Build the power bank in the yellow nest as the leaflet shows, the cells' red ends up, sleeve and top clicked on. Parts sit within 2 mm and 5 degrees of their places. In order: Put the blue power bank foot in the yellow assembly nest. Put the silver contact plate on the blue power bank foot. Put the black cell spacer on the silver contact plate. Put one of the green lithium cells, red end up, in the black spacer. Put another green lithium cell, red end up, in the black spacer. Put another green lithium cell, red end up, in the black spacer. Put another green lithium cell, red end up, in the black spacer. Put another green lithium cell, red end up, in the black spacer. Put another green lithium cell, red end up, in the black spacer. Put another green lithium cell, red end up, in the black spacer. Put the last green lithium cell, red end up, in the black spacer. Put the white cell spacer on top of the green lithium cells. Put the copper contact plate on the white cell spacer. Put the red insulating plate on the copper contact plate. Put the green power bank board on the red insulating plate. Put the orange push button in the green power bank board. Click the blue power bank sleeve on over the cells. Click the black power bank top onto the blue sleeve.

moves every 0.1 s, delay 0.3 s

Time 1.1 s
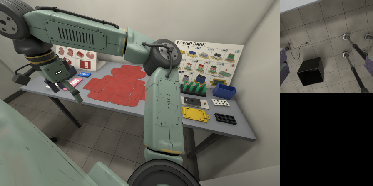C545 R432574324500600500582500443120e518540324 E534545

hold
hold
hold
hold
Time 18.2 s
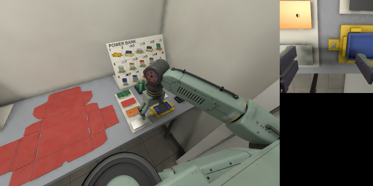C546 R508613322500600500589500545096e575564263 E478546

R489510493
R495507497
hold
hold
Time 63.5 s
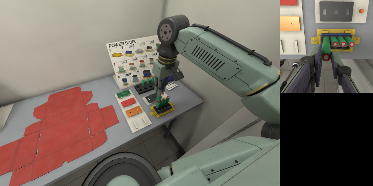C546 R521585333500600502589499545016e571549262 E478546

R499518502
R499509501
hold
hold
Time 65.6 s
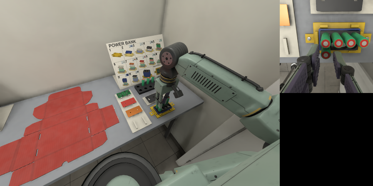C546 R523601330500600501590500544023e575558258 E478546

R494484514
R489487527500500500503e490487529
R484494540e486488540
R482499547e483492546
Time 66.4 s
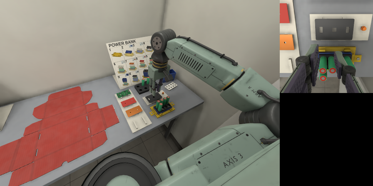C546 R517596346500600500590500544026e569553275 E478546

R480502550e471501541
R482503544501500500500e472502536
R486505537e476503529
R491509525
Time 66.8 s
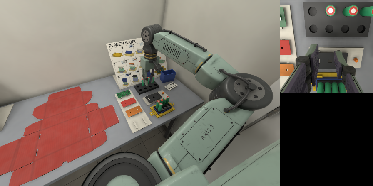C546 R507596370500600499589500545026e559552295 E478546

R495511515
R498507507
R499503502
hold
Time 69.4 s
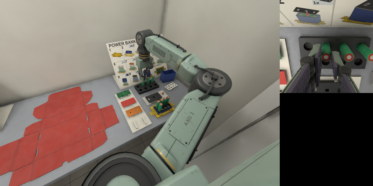C546 R502605385500600500589500545016e549557309 E478546

R520482463e524490468
R523484457e526492463
R524485454e525493460
R524485454e523495459
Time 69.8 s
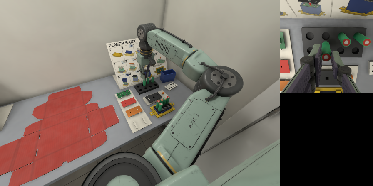C546 R505597379500600501589499545016e552552303 E478546

R525485454e521496457
R525485454e519498456
R525486454e517500455
R523490455e514502456
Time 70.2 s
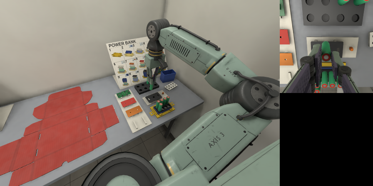C546 R515590360500600501589499545016e563549286 E478546

R520500461e512507461
R516512470
R508525483
R500531495
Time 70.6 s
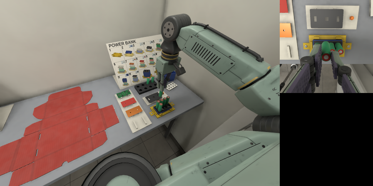C546 R525584340500600501589499545016e570549266 E478546

R497527501e503510500
R497518501
R498508500
hold
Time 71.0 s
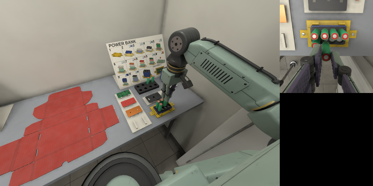C546 R529593332500600500589500545016e574556257 E478546

hold
R500500500
hold
R500501500501501499500
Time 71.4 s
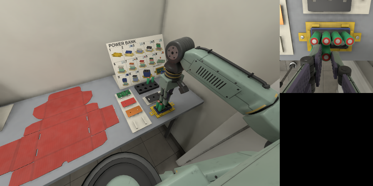C546 R528598332500600500589500545016e574557257 E478546

R500503500
R500504500
R500504500
R500505500
R500505500
R500504500
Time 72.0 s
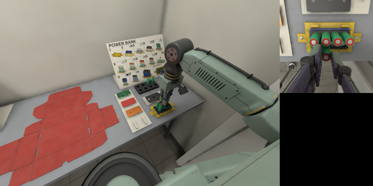C546 R528599332501600501590499544016e574558257 E478546

hold
hold
hold
R500499500500500500510
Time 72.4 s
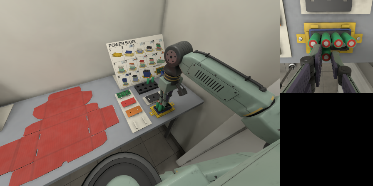C546 R528601332501600501590499544016e575559257 E478546

R500499500500500500507
hold
hold
hold
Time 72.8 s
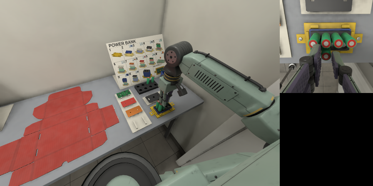C546 R528601332501600501590499544021e575559257 E478546

hold
R498492506500500500503
R496484514
R491487529e491487529
R487494542e487490542
R485499550e484494548
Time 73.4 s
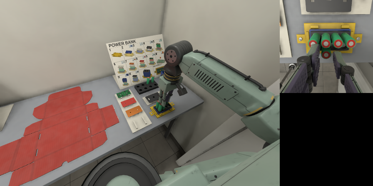C546 R527600333501600501590499544023e574558258 E478546

R484501551500500500500e481496548
R484501551e478496547
R484501552500499500500e476499545
R484502552e474501543
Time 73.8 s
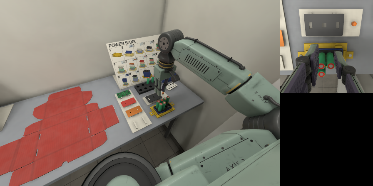C546 R523596349501600500590499544026e569554274 E478546

R484502551e472502541
R486503546e473503535
R489506538501500500500e476503528
R492509526
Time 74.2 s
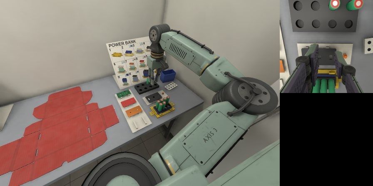C546 R516596371500600499589500545026e559554295 E478546

R496511515
R499508507
hold
R500500500
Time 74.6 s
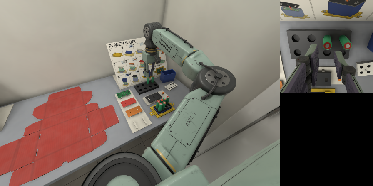C546 R511599388500600499589500545026e549555308 E478546

hold
R500501500
R500506500
R500511500
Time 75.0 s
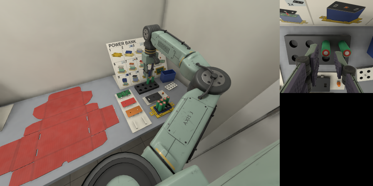C546 R511601390500600500589500545026e548556309 E478546

R500510500
R500507500
hold
hold
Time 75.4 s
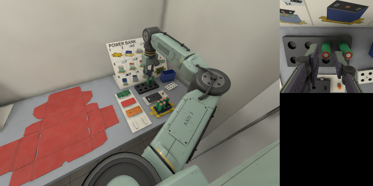C546 R511604390500600500589500545026e548557309 E478546

R500500500500500500486
hold
hold
hold
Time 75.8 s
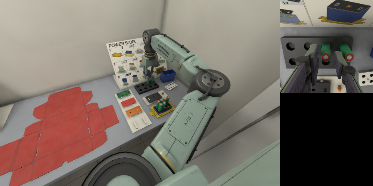C546 R511605390500600500589500545026e549558309 E478546

hold
hold
R500500500500500500494
hold
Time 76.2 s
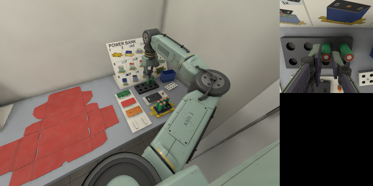C546 R511605390500600500589500545016e549558309 E478546

hold
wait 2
R500490500
R501481497
R506478486e507488488
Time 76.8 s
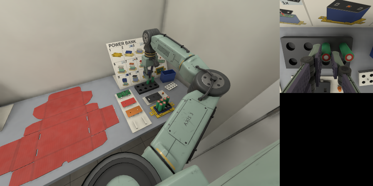C546 R511605390500600500589500545016e549558309 E478546

R513481473e518488476
R517482461e525490467
R520484454e528492460
R521485452e526493458
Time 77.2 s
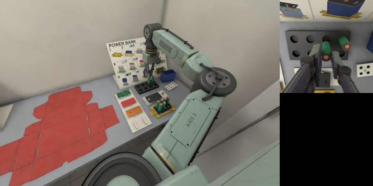C546 R512598386501600500589499545016e550555307 E478546

R521484452e524494457
R521484452e521495457
R521485452e518496456
R520487452e516499456
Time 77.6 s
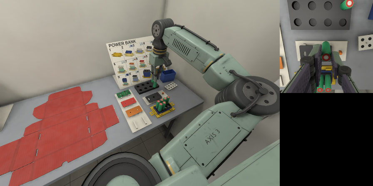C546 R520591366501600501589499545016e561551291 E478546

R520489453e514501456
R518500460e512505461
R514513468e508502463
R506525482e504499474
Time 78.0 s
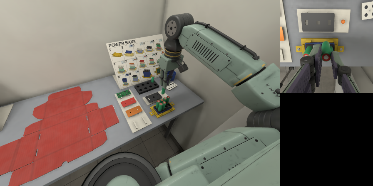C546 R529584345501600501589499545016e569550271 E478546

R499530495e502502490
R497527501
R497518502
R498508501
